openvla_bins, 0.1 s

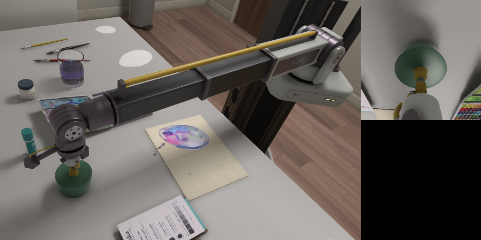R -286 143 769, -19 71 68, -75 -55 37, 0. Camera 1583, 18 -71 -68

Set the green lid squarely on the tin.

128 128 128 128 128 128 0
